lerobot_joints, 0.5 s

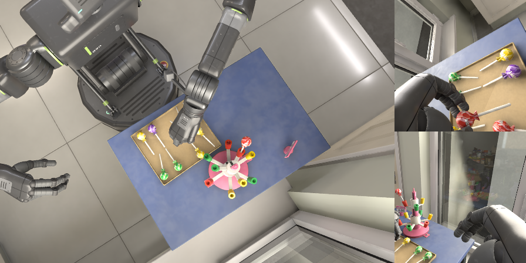R joints 124 102 -68 119 -57 60 -154, 401 -330 1062, 22 63 -74, 93 8 35, 47, tips 15 16 124, 23 77 126, 7 78 125, -10 40 66, -21 39 60. L joints 133 27 -108 100 115 -47 -14, 512 -11 887, 10 6 -99, -20 98 4, 20, tips 15 -31 124, 24 -66 125, 6 -65 125, -10 -42 56, -22 -42 51. Torso joints 125. Camera 667 -87 1899, -13 10 -99, 67 74 -1
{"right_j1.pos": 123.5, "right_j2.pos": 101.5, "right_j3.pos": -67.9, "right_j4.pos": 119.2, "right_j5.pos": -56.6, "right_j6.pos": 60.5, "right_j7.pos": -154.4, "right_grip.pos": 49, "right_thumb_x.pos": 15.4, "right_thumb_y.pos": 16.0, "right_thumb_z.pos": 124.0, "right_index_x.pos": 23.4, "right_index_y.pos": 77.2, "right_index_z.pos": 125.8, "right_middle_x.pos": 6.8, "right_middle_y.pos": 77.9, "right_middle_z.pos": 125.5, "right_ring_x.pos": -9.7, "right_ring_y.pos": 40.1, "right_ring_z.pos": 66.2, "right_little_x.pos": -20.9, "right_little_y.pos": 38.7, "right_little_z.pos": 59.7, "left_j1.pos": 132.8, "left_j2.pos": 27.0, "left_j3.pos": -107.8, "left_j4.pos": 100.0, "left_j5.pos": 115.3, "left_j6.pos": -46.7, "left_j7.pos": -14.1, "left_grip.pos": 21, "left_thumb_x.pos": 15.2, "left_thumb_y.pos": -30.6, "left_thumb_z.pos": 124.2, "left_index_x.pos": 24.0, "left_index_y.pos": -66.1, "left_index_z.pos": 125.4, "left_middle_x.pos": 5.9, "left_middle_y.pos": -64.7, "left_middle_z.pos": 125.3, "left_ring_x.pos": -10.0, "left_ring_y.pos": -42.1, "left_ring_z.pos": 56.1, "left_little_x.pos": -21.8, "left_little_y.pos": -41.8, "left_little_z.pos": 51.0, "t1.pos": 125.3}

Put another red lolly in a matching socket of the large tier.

{"right_j1.pos": 123.5, "right_j2.pos": 101.5, "right_j3.pos": -67.9, "right_j4.pos": 119.2, "right_j5.pos": -56.7, "right_j6.pos": 60.4, "right_j7.pos": -154.4, "right_grip.pos": 49, "right_thumb_x.pos": 15.4, "right_thumb_y.pos": 15.9, "right_thumb_z.pos": 124.0, "right_index_x.pos": 23.3, "right_index_y.pos": 77.1, "right_index_z.pos": 125.8, "right_middle_x.pos": 6.8, "right_middle_y.pos": 78.1, "right_middle_z.pos": 125.7, "right_ring_x.pos": -9.7, "right_ring_y.pos": 40.1, "right_ring_z.pos": 66.2, "right_little_x.pos": -20.6, "right_little_y.pos": 38.6, "right_little_z.pos": 59.7, "left_j1.pos": 146.6, "left_j2.pos": 26.3, "left_j3.pos": -119.3, "left_j4.pos": 111.9, "left_j5.pos": 85.7, "left_j6.pos": -38.5, "left_j7.pos": 20.5, "left_grip.pos": 5, "left_thumb_x.pos": 17.2, "left_thumb_y.pos": -47.6, "left_thumb_z.pos": 119.6, "left_index_x.pos": 22.7, "left_index_y.pos": -57.2, "left_index_z.pos": 123.2, "left_middle_x.pos": 6.4, "left_middle_y.pos": -56.4, "left_middle_z.pos": 122.3, "left_ring_x.pos": -10.4, "left_ring_y.pos": -42.0, "left_ring_z.pos": 56.3, "left_little_x.pos": -21.4, "left_little_y.pos": -41.8, "left_little_z.pos": 50.9, "t1.pos": 125.5}
